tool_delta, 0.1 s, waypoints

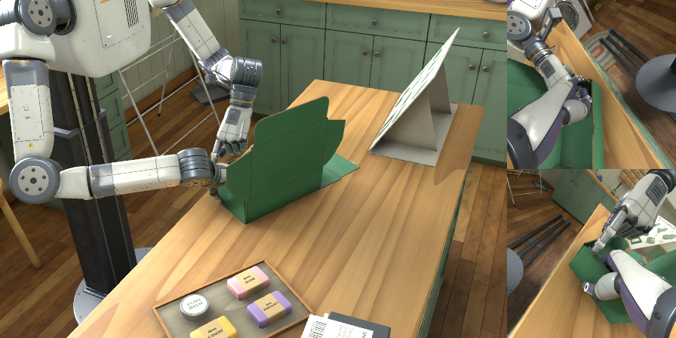R -104 798 1090, 7 99 14, 46 -16 87, 6, tips 18 38 124, 21 61 126, 4 56 124, -13 61 121, -28 60 109. L -78 738 1201, 9 98 18, 45 -20 87, 0, tips 26 -84 88, 26 -136 104, 5 -40 64, -10 -38 58, -24 -37 54. Base. Camera 1624, -2 55 84, 100 3 0

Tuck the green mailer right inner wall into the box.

R500499500500500500494t496505498i500492497m500500501r500500500l501499500 L500501501500500501500t501500500i502487485m500500500r500501501l500500500 B500499500
